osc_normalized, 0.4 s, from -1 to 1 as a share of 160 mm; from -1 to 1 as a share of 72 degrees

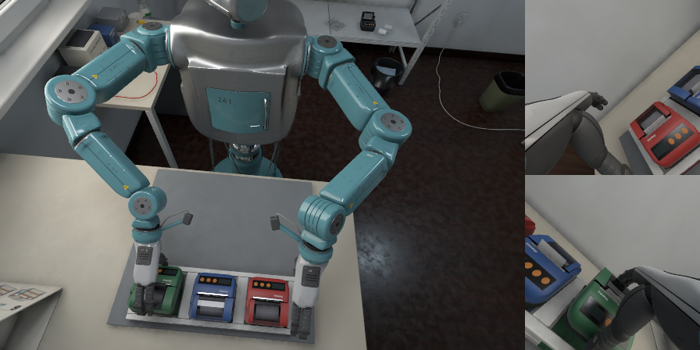R 682 -146 88, 25 0 -97, 97 -1 25, 96, tips 15 -11 123, 21 112 120, 4 111 124. L 689 193 163, 4 -1 -100, -100 2 -4, 96, tips 15 28 113, 21 -122 113, 4 -122 115. Base. Camera 789 97 830, -52 0 -85, -7 100 4

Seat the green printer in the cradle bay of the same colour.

[0.013, -0.002, -0.036, -0.028, 0.049, 0.000, -0.92, 0.000, 0.000, 0.000, 0.000, 0.000, 0.000, 0.000, 0.000, 0.000, 0.000, 0.000, 0.000, 0.000, 0.000, 0.000, -1.00, 0.000, 0.000, 0.000, 0.000, 0.000, 0.000, 0.000, 0.000, 0.000, 0.000, 0.000, 0.000]
